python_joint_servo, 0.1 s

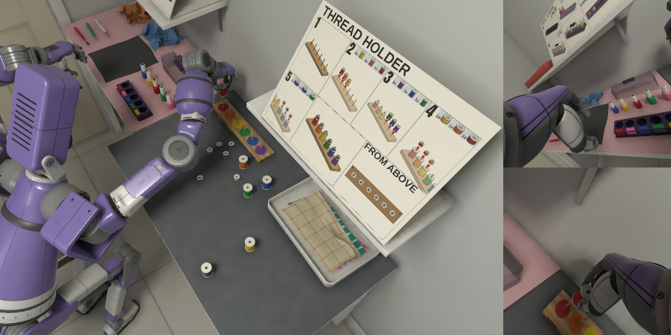R joints 147 24 -75 54 -116 82 -144, 773 -179 126, 4 0 -100, 99 -14 4, 22, tips 15 27 124, 21 65 126, 4 64 125, -13 58 122. L joints 154 67 -63 128 73 -96 60, 519 245 202, 34 3 -94, -94 -8 -34, 40, tips 15 -19 124, 21 -74 126, 4 -74 125, -13 -74 122. Torso joints 132. Base. Camera -9 -814 1081, 47 31 -83, 55 -84 0
right.servo_j([2.561, 0.414, -1.315, 0.942, -2.018, 1.427, -2.505])
right.gripper.move(0.022)
right.move_thumb(0.015, 0.027, 0.124)
right.move_index(0.021, 0.065, 0.126)
right.move_middle(0.004, 0.064, 0.125)
right.move_ring(-0.013, 0.058, 0.122)
left.servo_j([2.691, 1.178, -1.093, 2.235, 1.274, -1.683, 1.039])
left.gripper.move(0.040)
left.move_thumb(0.015, -0.019, 0.124)
left.move_index(0.021, -0.074, 0.126)
left.move_middle(0.004, -0.074, 0.125)
left.move_ring(-0.013, -0.074, 0.122)
torso.move(0.132)
base.move(0.000, 0.000, 0.000)

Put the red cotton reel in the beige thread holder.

right.servo_j([2.557, 0.399, -1.319, 0.924, -2.023, 1.415, -2.505])
right.gripper.move(0.007)
right.move_thumb(0.018, 0.040, 0.121)
right.move_index(0.021, 0.055, 0.123)
right.move_middle(0.004, 0.062, 0.125)
right.move_ring(-0.013, 0.059, 0.122)
left.move_thumb(0.015, -0.020, 0.124)
left.move_index(0.021, -0.073, 0.125)
